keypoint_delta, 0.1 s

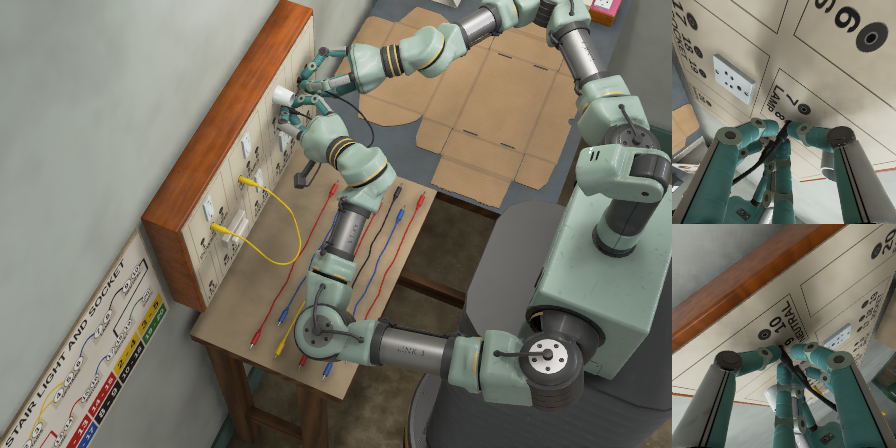R -55 1311 1055, -96 27 -7, 19 42 -89, 14, tips 0 -12 145, 14 10 146, -13 8 145. L -86 1311 983, -59 27 76, -78 -42 -46, 13, tips 0 13 144, 13 -8 146, -13 -8 146. Base. Camera 1660, 0 87 49, 100 0 0

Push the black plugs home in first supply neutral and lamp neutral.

R510500495501499501501499501t500499500i500499500m500500500 L510500496496497498503501502t500499500i500500500m499499500 B500500500
